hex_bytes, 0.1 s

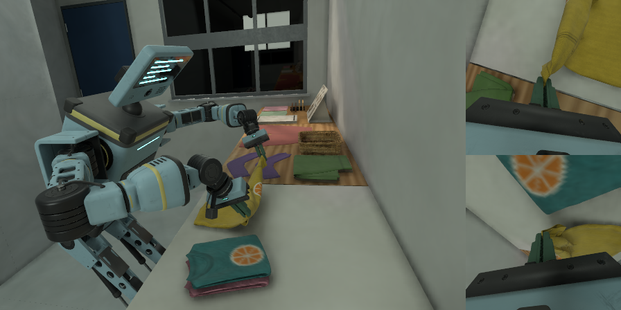R 6 430 757, 46 82 34, -88 38 28, 3. L 104 429 1211, 28 81 -51, -92 38 11, 4. Base. Camera 556, -2 31 95, 100 7 0

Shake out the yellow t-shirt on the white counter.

83A7AD88C7EB802807FA07CC7AD896800800800FDC800800800
